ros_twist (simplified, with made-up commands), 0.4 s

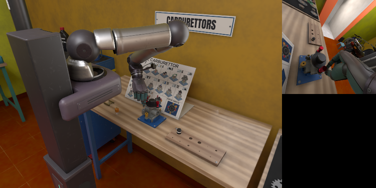R 360 -16 111, -4 -5 -100, -57 -82 6, 0, tips 15 37 124, 16 56 126, 7 44 66, -10 42 58, -22 41 53. Base. Camera -316 -592 657, 66 58 -48, 65 -76 -2

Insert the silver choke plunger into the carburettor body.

twist: {linear: {x: 0.000, y: -0.002, z: -0.007}, angular: {x: 0.00, y: 0.00, z: 0.00}}
gripper: {position: 0.000}
thumb: {thumb_x: 0.000, thumb_y: 0.000, thumb_z: 0.000}
index: {index_x: 0.000, index_y: 0.000, index_z: 0.000}
middle: {middle_x: 0.000, middle_y: 0.000, middle_z: 0.000}
ring: {ring_x: 0.000, ring_y: 0.000, ring_z: 0.000}
little: {little_x: 0.000, little_y: 0.000, little_z: 0.000}
cmd_vel: {linear: {x: 0.000, y: 0.000}, angular: {z: 0.000}}
